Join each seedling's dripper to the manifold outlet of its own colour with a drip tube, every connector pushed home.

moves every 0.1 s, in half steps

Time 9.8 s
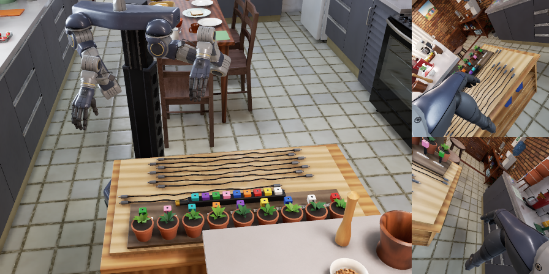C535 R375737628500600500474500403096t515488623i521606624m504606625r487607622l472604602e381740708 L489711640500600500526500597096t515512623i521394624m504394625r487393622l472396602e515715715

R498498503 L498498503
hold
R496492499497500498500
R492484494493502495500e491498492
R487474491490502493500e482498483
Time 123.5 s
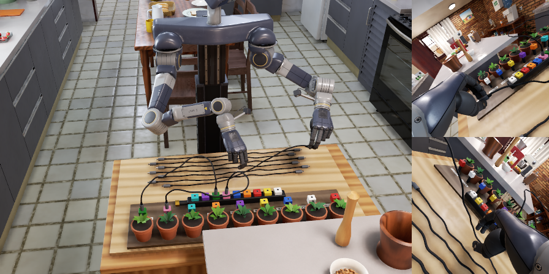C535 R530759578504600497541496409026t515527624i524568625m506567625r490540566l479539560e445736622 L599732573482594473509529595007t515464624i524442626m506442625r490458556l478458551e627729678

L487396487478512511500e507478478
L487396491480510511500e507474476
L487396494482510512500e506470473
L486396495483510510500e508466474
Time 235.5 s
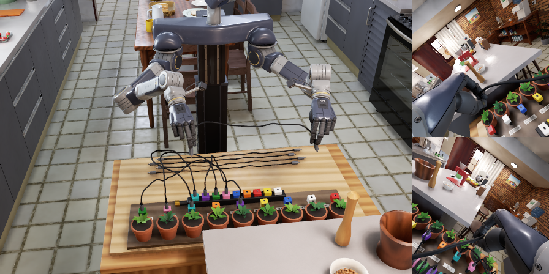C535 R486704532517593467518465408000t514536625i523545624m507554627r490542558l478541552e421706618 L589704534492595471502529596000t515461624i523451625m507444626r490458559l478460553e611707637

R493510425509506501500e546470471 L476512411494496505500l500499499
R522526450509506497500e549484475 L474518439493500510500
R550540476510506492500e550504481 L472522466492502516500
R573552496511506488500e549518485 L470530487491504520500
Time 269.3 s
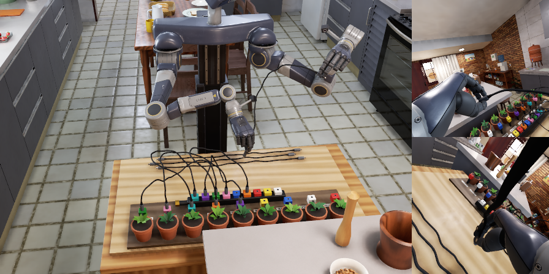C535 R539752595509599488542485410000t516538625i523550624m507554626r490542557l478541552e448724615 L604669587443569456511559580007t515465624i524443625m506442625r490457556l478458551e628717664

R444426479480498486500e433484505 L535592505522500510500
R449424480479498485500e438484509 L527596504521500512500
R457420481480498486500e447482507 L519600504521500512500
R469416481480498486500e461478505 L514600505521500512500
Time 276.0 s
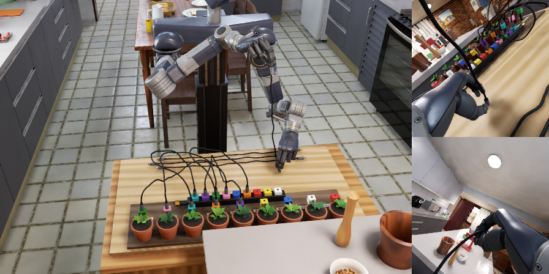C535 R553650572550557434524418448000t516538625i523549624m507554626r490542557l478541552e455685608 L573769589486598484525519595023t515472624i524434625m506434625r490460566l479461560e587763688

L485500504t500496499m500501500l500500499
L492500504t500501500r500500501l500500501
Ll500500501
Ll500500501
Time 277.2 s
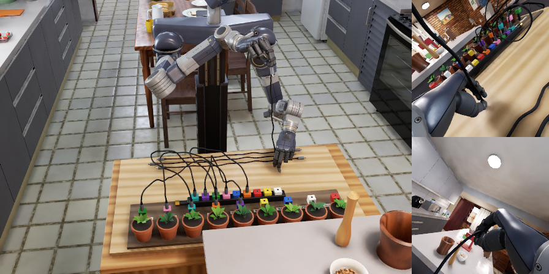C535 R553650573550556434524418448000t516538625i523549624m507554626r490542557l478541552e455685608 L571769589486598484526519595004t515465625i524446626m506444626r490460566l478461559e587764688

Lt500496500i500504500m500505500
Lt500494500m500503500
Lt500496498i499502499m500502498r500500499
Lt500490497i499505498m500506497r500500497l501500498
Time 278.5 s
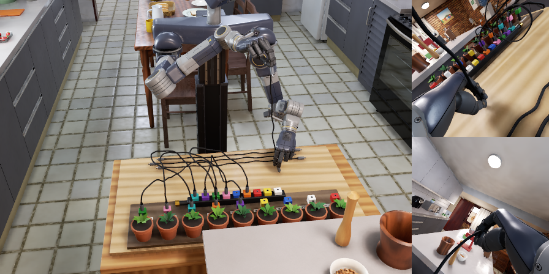C535 R553650573550556434524418448000t516538625i523549624m507554626r490542557l478541552e455685608 L571769589486598484526519595000t516462625i524451625m507445626r490459559l479460553e587764687

R479520503505502503500 L501474503r499499499l500499499
R464538502509504504500 L509452501500498500500e543482479
R452554503511506505500 L518434498
R444562503513508506500 L534420496498496499500
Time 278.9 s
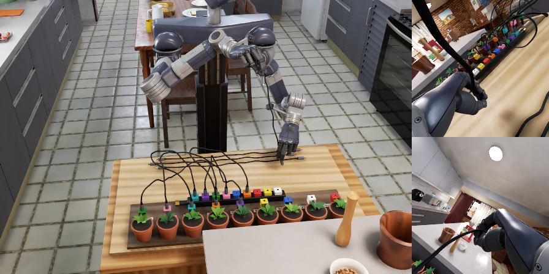C535 R547658573546562436525422443000t516538625i523549624m507554626r490542557l478541552e450689608 L574760589486598484525519595000t515462625i524451625m507445626r490459558l478459553e595760683

R442564504514508507500e453528505 L546412493496494499500e536478476
R442564504515508506500e451526508 L554410491494492501500e562452465
R442564504515508506500 L556410492497492501500
R444566503514508507500 L559410492497492501500
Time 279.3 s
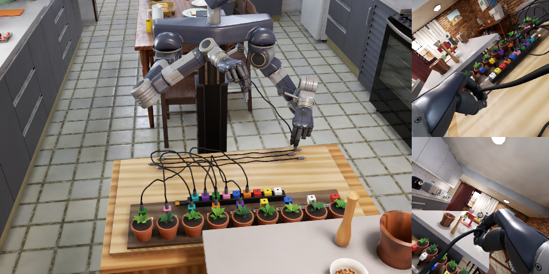C535 R533675573539571441524431432000t516538625i523549624m507554626r490542557l478541552e440696609 L587738587488597480519522596000t515462625i524451625m507445626r490459558l478459552e608750676

R444564503514508507500 L557410491497492501500
R443566502514508507500e457532517 L556412492497492501500
R443566502514508507500e458530520 L556410492496492499500
R442564504514508507500e454532522 L556408492496492499500
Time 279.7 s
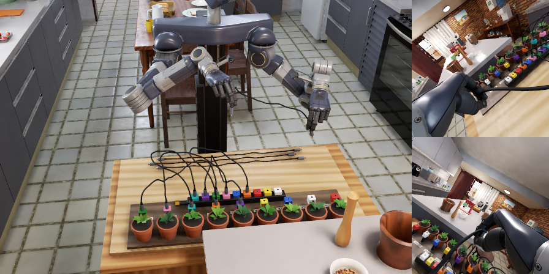C535 R520690574532579447523440424000t516538625i523549624m507554626r490542557l478541552e431703613 L600719584489597477513524596000t515462625i524451625m507445626r490459558l478459552e618737669

R444562501515508506500e457534524 L556412489496492499500
R453556487515506506500 L550424481496494499500
R463546470514506507500 L540438467497494501500
R476530440513506506500 L526464445497494501500
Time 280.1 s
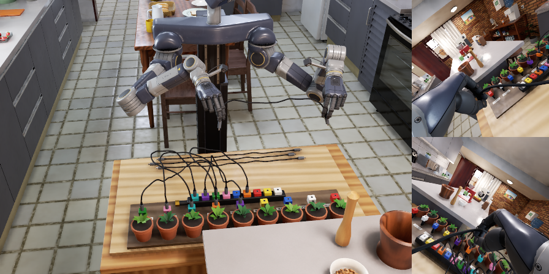C535 R512700571526585454522448417000t516538625i523549624m507554626r490542557l478541552e423710617 L609704579489596475509526596000t515462625i524451625m507445626r490459558l478459552e624724663

R491516414511506505500e510492492 L513486427496494499500
R498506400511506505500e524478482 L509500416497494498500
R502502395511506505500e535472478 L505504414498494499500
R504498394509506504500e543470476 L504504413497494501500
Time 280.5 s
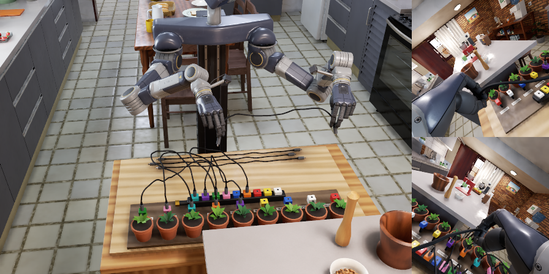C535 R511704547520590462520458411000t516538625i523549624m507554626r490542557l478541552e428706614 L612703559490596473504528596000t515462625i524451625m507445626r490459558l478459552e622717654

R503498396508506503500e550470476 L504502413496494499500
R502498395507506505500e556472478 L502502415496494499500
R503500396508506503500e566466477 L502504415496494499500
R506500402507504500500 L495510419497494501500
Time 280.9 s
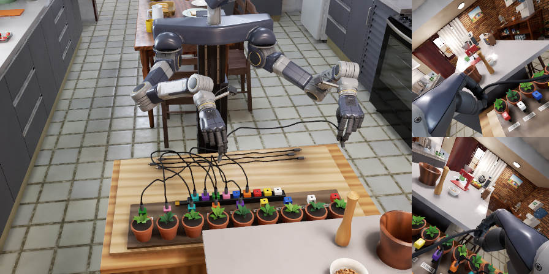C535 R511705524516594468517466408000t516538625i523549624m507554626r490542557l478541552e439699610 L613704540491595471501529596000t515462625i524451625m507445626r490459558l478459552e616710643

R507504415505504496500 L486516428499494502500
R514512444502502487500 L463528448501496506500
R522518474497498476500 L440542471502496511500e476512479
R526522494494496469500 L425554485507494514500
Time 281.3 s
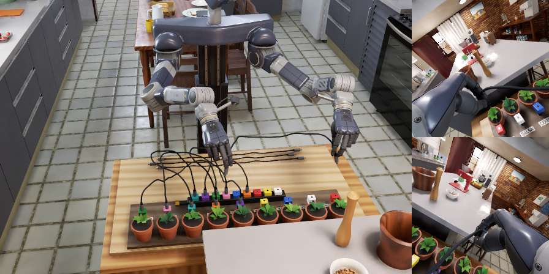C535 R516708513527591470513465407000t516538625i523549624m507554626r490542557l478541552e449699608 L604712529486595473495527596000t515462625i524451625m507445626r490459558l478459552e610709636

R529526503492494466500 L424562494508494517500
R530530506493494464500 L439574497506496516500
R530532506494494462500 L462586499507496514500
R534530506494494462500e498552513 L481586499507498512500
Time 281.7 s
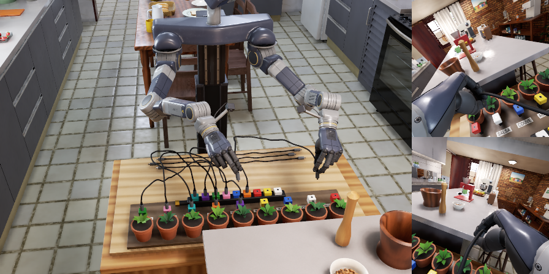C535 R524715513552579468507458409000t516538625i523549624m507554626r490542557l478541552e447711610 L592729528475594478490520597000t515462625i524451625m507445626r490459558l478459552e605718636

R533530508495494465500 L496580502504498508500
R530528509494494467500 L499566504
R527526506495494468500 L499552504
R521520505495496475500 L499536504500500500500
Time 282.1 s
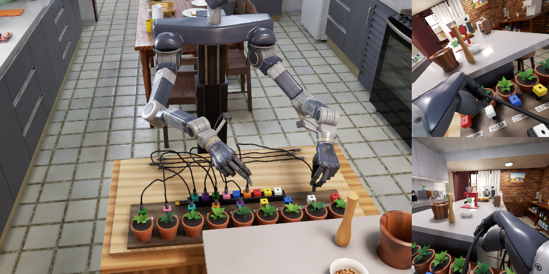C535 R531720514569565468501455411000t516538625i523549624m507554626r490542557l478541552e448722613 L592742528473594478488519597000t515462625i524451625m507445626r490459558l478459552e603726638

R512512503497498483500 L499522502
R505506503 L499508502
R499502504499500497500
hold
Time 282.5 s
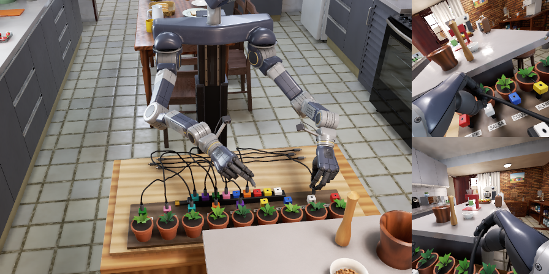C535 R533722514574559468498453412000t516538625i523549624m507554626r490542557l478541552e449725615 L592745528473594479489519598000t515462625i524451625m507445626r490459558l478459552e603727639

hold
hold
hold
R499496504
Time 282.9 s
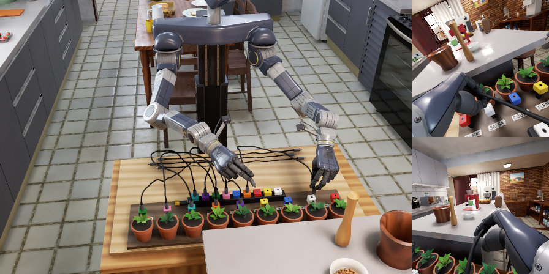C535 R533722514574559467498453412000t516538625i523549624m507554626r490542557l478541552e449725615 L592745528473594479488519598000t515462625i524451625m507445626r490459558l478459552e603727639

hold
L499496504
R498498506
hold
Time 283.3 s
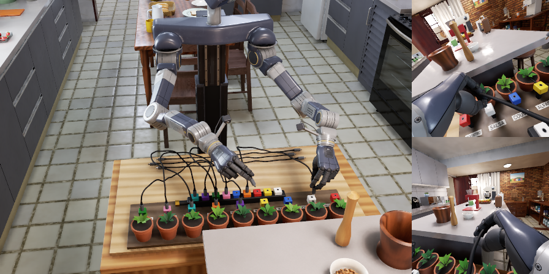C535 R533721514574559467498453412000t516538625i523549624m507554626r490542557l478541552e449725615 L593745528473594479488519598000t515462625i524451625m507445626r490459558l478459552e603727639

hold
hold
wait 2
L496498502
L493500500
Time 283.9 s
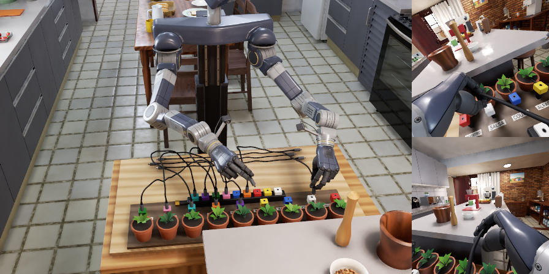C535 R533721514574559467498453412000t516538625i523549624m507554626r490542557l478541552e449725615 L592745528473594479488519598000t515462625i524451625m507445626r490459558l478459552e603727639

L492502502
L493504503
L496504502
L496504502
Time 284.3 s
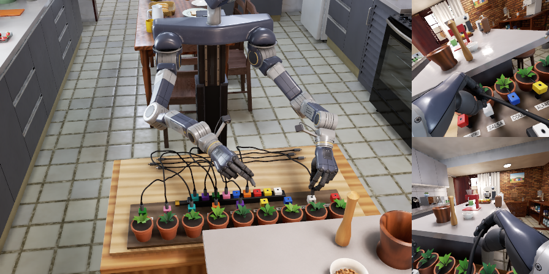C535 R533721514574559467498453412000t516538625i523549624m507554626r490542557l478541552e449725615 L592746528473594479488519598000t515462625i524451625m507445626r490459558l478459552e602728639

L496504502
L498504503
L498504503
L498504503
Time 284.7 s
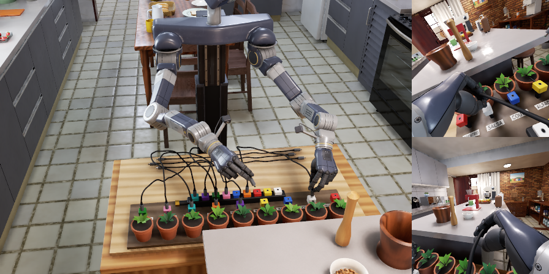C535 R533721514574559467498453412000t516538625i523549624m507554626r490542557l478541552e449725615 L591747528473594479488519597000t515462625i524451625m507445626r490459558l478459552e602729639

L498506503
L498506503
L498506503
L499506502501500498500
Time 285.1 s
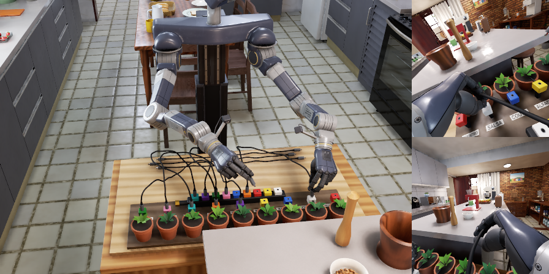C535 R532721514574559467498453412000t516538625i523549624m507554626r490542557l478541552e449725615 L591748528473594478489519597000t515462625i524451625m507445626r490459558l478459552e602729639

L498508503500500486500e506494499
L497510505500500471500
L498512506500500464500
L498514506500500464500
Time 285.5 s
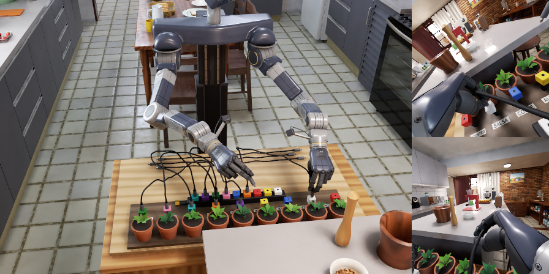C535 R532721514574558467498453412000t516538625i523549624m507554626r490542557l478541552e449725615 L591748528490597477492522597000t516461624i524452625m507444626r490459558l478459552e603728640

L499514504501500477500
hold
L503512502
hold
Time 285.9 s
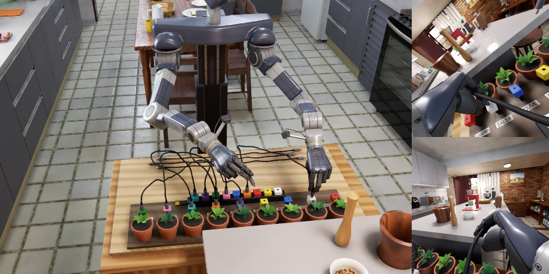C535 R532721514574558467498453412000t516538625i523549624m507554626r490542557l478541552e449725615 L592749528500597477495523597000t516460624i524451625m507444627r490459558l478459552e603728639

hold
hold
hold
hold
L502512504
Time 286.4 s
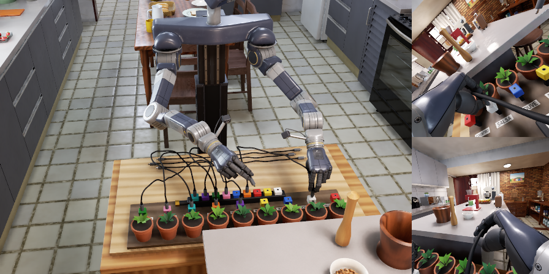C535 R532721514574558467498453412000t516538625i523549624m507554626r490542557l478541552e449725615 L592749528499597477495523597000t516460624i524451625m507444627r490459558l478459552e603728639

L504514505t500490497i499504499m499509496r500499499
L504520505l500499499
L501524506r500499498
L501528506t500490497
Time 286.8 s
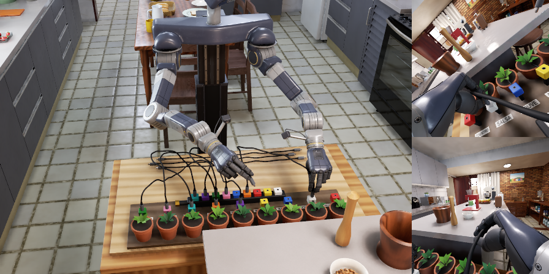C535 R532721514574558467498453412000t516538625i523549624m507554626r490542557l478541552e449725615 L592749529500597477495523597000t516459624i524451625m506444627r490458557l478458552e603729640

L502534504
L503536502
L503538502
hold
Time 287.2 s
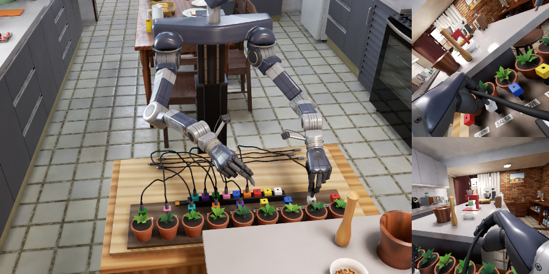C535 R532721515574558467498453412000t516538625i523549624m507554626r490542557l478541552e449725615 L592750529500597475495524597000t516458624i524451625m506443627r490458556l478458551e603729640

hold
hold
hold
L502532501
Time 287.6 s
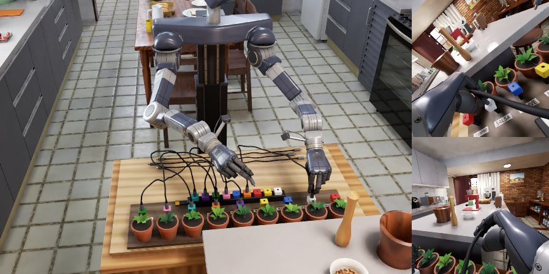C535 R532721515574558467498453412000t516538625i523549624m507554626r490542557l478541552e449725615 L592751529500597476495524597000t516458624i524451625m506443627r490457556l478458551e603730640

hold
L502532504
L502534504
L503536502
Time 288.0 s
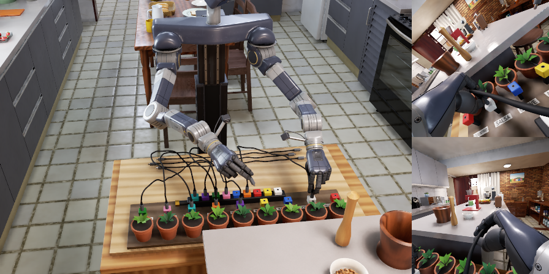C535 R532721515574558467498453412000t516538625i523549624m507554626r490542557l478541552e449725615 L592751529500597476495524597000t516458624i524451625m506443627r490457556l478458551e603730640

L503538502
hold
hold
R509502501501500503500 L503532502
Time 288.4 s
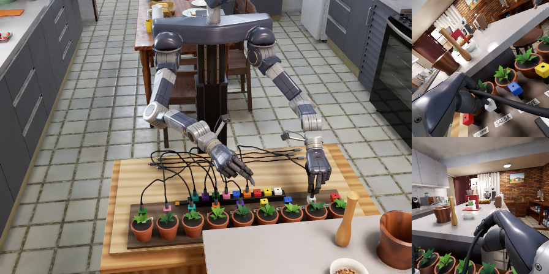C535 R532721515574559467498453412000t516538625i523549624m507554626r490542557l478541552e449725615 L592751529500597475495525597000t516458624i524451625m506443627r490457556l478458551e602730640

R514502507503500507500 L503526502504500501500
R524502519503502509500 L503516502
R530502527505502513500 L502504504502498501500t500494498i498504499m500508497
R539504539506504519500 L502498504500498500500t500498499i499501499m500503499
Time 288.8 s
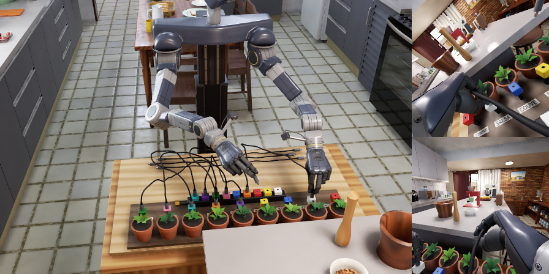C535 R536722518570564468500456410000t516538625i523549624m507554626r490542557l478541552e451725615 L592750529500597476494524597000t516458624i524451625m507443627r490457556l478458551e603730640

R544502545505504521500 L502494504498500499500t500500499i500499500m500499500
R544500549507504522500 L504492505t500501500i501497501m500497500
R544500549507504522500 L507490505t500498500i501498501m500499500
R547502549506504523500t499506498i500499500m499494498l500500501e534474489 L515486503500500500500t500499500i501497501m500499500
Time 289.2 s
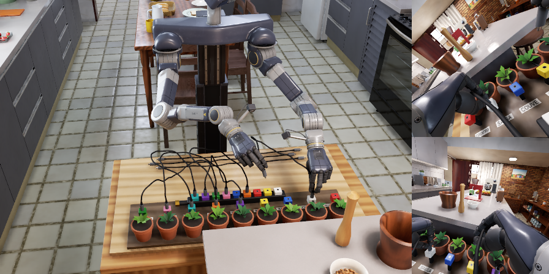C535 R547723529556577470504461408000t516538625i523549624m507554626r490542557l478541552e457724614 L593749529500597476495524597000t516460624i525449626m507441627r490457556l478458551e603730641

R547506549508504524500r500500501 L524480504502500501500t500503500i500495500m500496500
R545502548509506523500t499505498m500495498 L528464502504500501500t500514500i501483499m500489499r500501504l500501501
R546504546507506522500r500500501 L530448501508498498500t499504500i499490498m500500499
R546504546507504522500r500500501l501499501 L527422499507498500500t499508500i497485496m500496499l500501503
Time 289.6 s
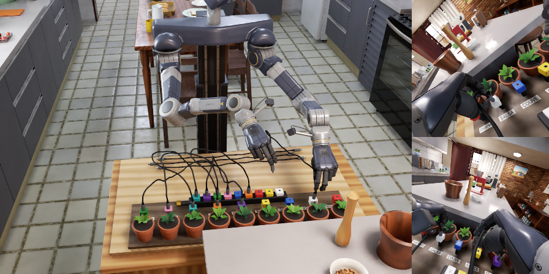C535 R556725538541587473507467406000t516538624i523549625m507554626r490542558l478541553e466718612 L598743529500598481494519598016t516467624i525436625m507436626r490459560l478459552e604726639

R545506548507504522500r500500502l501499502 L523400501507500500500t499503500i496490497m500499499r500502504l501503504e507426468
R537516542506504519500t499505499 L512416503509500501500t500509500i499492500m500493499l501501505e502432475
R526528530507502514500 L513422502503500502500i500499502r500502503l501501504e500444478
R515544517507502507500 L518438502497502508500i501502502r500500502l500499503e505468496
